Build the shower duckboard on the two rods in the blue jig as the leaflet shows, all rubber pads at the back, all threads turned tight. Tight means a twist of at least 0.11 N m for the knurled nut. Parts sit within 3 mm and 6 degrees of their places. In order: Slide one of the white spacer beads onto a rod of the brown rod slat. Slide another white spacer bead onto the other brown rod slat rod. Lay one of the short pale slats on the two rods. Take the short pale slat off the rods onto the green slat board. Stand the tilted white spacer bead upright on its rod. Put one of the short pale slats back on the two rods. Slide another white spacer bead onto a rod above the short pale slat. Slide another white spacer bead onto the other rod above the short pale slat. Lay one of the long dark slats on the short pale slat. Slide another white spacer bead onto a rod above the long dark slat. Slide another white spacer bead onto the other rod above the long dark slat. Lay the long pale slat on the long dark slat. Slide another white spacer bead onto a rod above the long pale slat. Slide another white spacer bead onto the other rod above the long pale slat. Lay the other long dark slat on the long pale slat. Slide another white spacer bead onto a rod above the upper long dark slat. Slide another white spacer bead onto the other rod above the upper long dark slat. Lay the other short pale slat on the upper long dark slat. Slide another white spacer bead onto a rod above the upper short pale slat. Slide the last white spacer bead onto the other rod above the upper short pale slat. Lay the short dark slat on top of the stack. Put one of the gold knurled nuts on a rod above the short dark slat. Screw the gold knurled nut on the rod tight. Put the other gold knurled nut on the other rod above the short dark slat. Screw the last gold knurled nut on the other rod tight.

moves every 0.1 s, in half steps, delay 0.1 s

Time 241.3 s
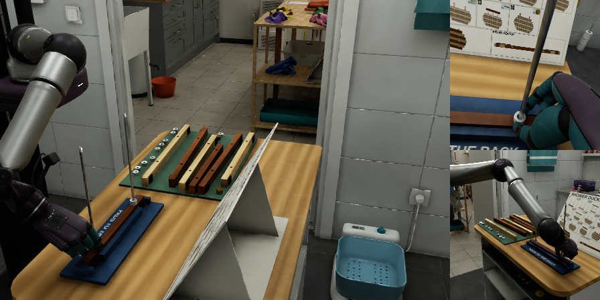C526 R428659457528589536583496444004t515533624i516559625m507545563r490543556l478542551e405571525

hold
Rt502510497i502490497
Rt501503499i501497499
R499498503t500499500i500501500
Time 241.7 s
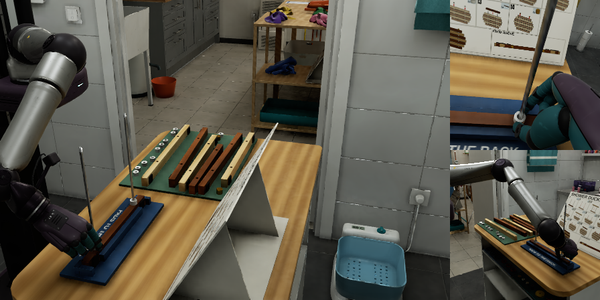C526 R428660457528589536583496444005t516533624i516560625m507545563r490543556l478542551e405571525

Rt500497500i499503500
Rt500495500i499505500
Rt500494500i500506500m500499505r500498504l500498504
Ri500505500m500499504r500499504l500499503
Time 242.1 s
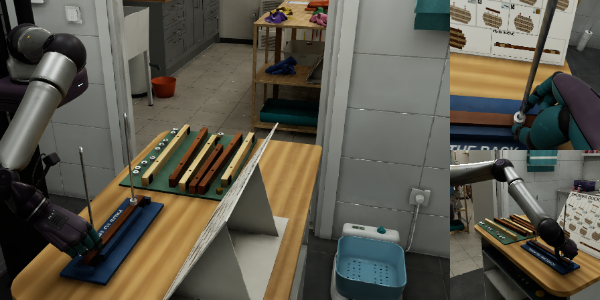C526 R428660457528589536583496444013t515527624i515566625m507544565r490542558l478541553e405571525

Rm500499508r500498507l501498506
R498496501
R493492494r500500503l500500503
R486482486m500500502r500500502l500500502
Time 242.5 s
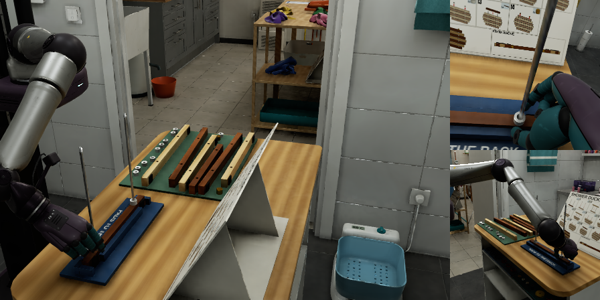C526 R427659456528589536583496444015t515526624i515568625m507543571r490541563l478540557e405571524

R472468476m499500502r500500502l500500502
R461452474l501499502
R449440489m500500502r500500502
R446436509
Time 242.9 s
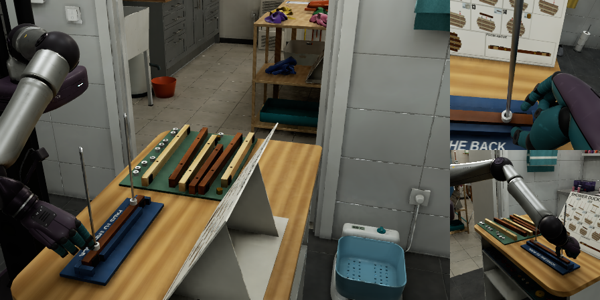C526 R420651453528589536583496444015t515526624i515568625m506543573r490541566l479539559e401567522

R454448519e498462507
R468464518e503476507
R483482511502500499500
hold
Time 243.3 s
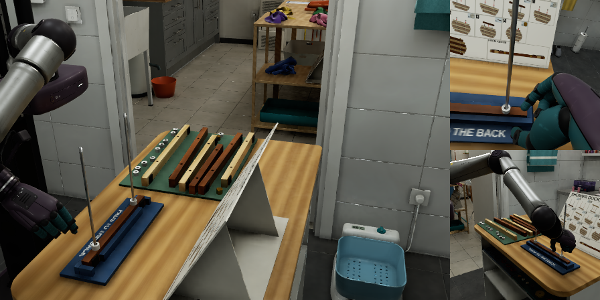C526 R415645455528589536583496444015t515525624i515568625m507543574r490541566l479539559e401562524

hold
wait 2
Rt500499501i500502501m500500502
Rt499491502i500511502m499501510
Rt499478502i501523502m498514534
